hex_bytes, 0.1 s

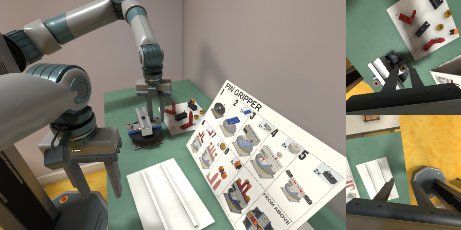R -175 371 257, 0 100 1, -100 0 -3, 64. L -80 429 634, 0 100 1, 100 0 -7, 34. Base. Camera 519, -2 55 84, 100 3 0

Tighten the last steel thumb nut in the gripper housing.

800800800800800800803800800800800800800FFF800800800
